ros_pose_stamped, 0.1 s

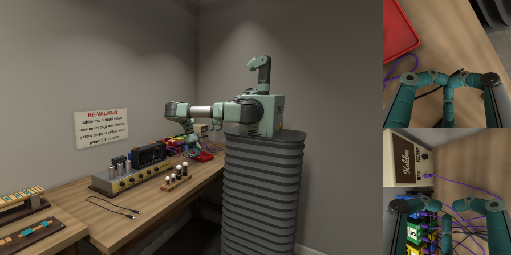R 516 -391 161, 46 -33 -82, -66 49 -57, 20, tips 0 -18 133, 16 9 132, -15 9 133. L 410 69 67, -33 4 -94, -93 17 33, 1, tips 0 9 129, 8 -1 133, -8 -2 133. Base. Camera -263 1154 482, 54 -83 -17, -84 -55 1
right_pose: {position: {x: 0.5155, y: -0.3914, z: 0.1608}, orientation: {x: -0.430, y: 0.852, z: -0.265, w: 0.136}}
right_gripper: {position: 0.0198}
right_thumb: {thumb_x: 0.0000, thumb_y: -0.0180, thumb_z: 0.1327}
right_index: {index_x: 0.0155, index_y: 0.0091, index_z: 0.1323}
right_middle: {middle_x: -0.0155, middle_y: 0.0087, middle_z: 0.1328}
left_pose: {position: {x: 0.4098, y: 0.0691, z: 0.0666}, orientation: {x: 0.634, y: -0.755, z: -0.124, w: 0.114}}
left_gripper: {position: 0.0014}
left_thumb: {thumb_x: 0.0000, thumb_y: 0.0093, thumb_z: 0.1285}
left_index: {index_x: 0.0081, index_y: -0.0010, index_z: 0.1333}
left_middle: {middle_x: -0.0083, middle_y: -0.0020, middle_z: 0.1329}
base: {forward: 0.0000, left: 0.0000, turn_left: 0.000}

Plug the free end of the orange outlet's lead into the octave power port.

right_pose: {position: {x: 0.5156, y: -0.3915, z: 0.1605}, orientation: {x: -0.430, y: 0.853, z: -0.264, w: 0.136}}
right_thumb: {thumb_x: 0.0000, thumb_y: -0.0178, thumb_z: 0.1330}
right_index: {index_x: 0.0149, index_y: 0.0091, index_z: 0.1323}
right_middle: {middle_x: -0.0151, middle_y: 0.0084, middle_z: 0.1321}
left_pose: {position: {x: 0.4421, y: 0.0653, z: 0.1053}, orientation: {x: 0.572, y: -0.805, z: -0.118, w: 0.106}}
left_gripper: {position: 0.0008}
left_thumb: {thumb_x: 0.0000, thumb_y: 0.0025, thumb_z: 0.1255}
left_index: {index_x: -0.0109, index_y: 0.0060, index_z: 0.1182}
left_middle: {middle_x: 0.0096, middle_y: 0.0050, middle_z: 0.1188}
base: {forward: 0.0001, left: 0.0000, turn_left: 0.000}
